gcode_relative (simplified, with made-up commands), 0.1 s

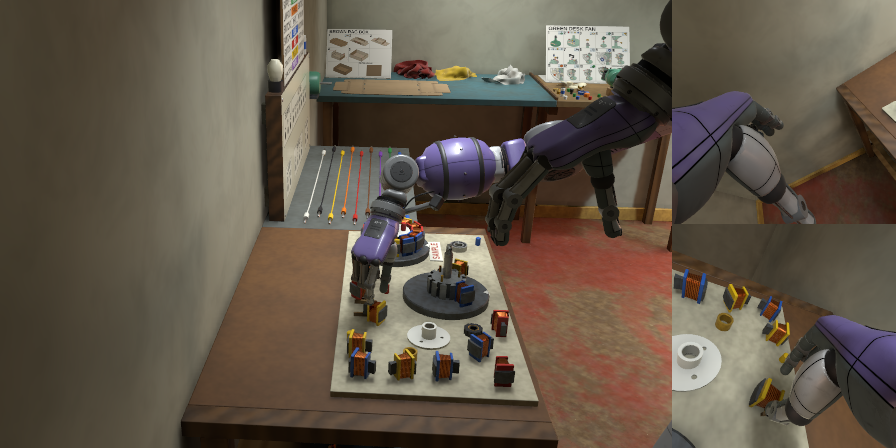R 564 -230 76, -1 1 -100, 53 85 0, 22, tips 15 21 125, 15 73 126, 6 43 74, -10 40 66. L 420 242 414, 0 0 -100, -100 0 0, 96, tips 15 12 123, 21 -106 124, 4 -106 125, -13 -107 122. Base. Camera 645 870 684, 0 -92 -39, -100 0 1

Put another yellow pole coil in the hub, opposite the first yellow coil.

T1 G91 G1 X0.0 Y0.0 Z0.0 A0.0 B0.0 C0.0 S22.2
